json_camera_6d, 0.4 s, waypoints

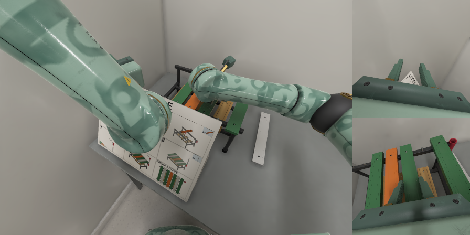R 149 -95 546, 35 -5 93, 87 39 -31, 39. L -180 -124 311, -62 -62 49, 79 -49 38, 43. Base. Camera 541, 0 -63 -78
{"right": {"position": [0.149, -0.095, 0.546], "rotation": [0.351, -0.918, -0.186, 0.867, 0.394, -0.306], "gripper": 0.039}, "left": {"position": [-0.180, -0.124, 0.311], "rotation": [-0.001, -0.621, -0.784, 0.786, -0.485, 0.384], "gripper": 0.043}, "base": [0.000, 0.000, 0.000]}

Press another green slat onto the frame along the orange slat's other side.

{"right": {"position": [0.149, -0.092, 0.550], "rotation": [0.359, -0.921, -0.149, 0.868, 0.389, -0.311], "gripper": 0.029}, "left": {"position": [-0.179, -0.125, 0.313], "rotation": [-0.001, -0.623, -0.782, 0.786, -0.484, 0.385], "gripper": 0.043}, "base": [0.000, 0.000, 0.000]}
